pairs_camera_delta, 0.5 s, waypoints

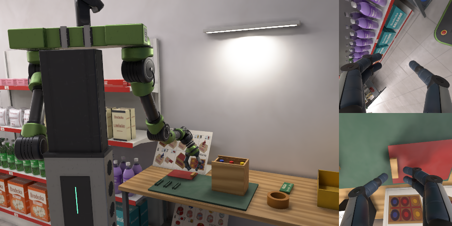R 152 357 1800, 3 99 17, -89 -5 46, 32, tips 0 -25 145, 12 24 146, -12 24 146. L -578 283 1566, -1 74 67, 6 67 -74, 59, tips 0 39 145, 12 -38 146, -12 -38 146. Base. Camera 1487, -3 -99 -16

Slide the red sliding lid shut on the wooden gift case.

R: position x=+2 y=+35 z=+2 grip=-11 thumb thumb_x=+0 thumb_y=+8 thumb_z=+1 index index_x=+0 index_y=-8 index_z=+0 middle middle_x=+0 middle_y=-8 middle_z=+0 | L: position x=+0 y=+0 z=+0 grip=+1 thumb thumb_x=+0 thumb_y=+0 thumb_z=+0 index index_x=+0 index_y=+0 index_z=+0 middle middle_x=+0 middle_y=+0 middle_z=+0
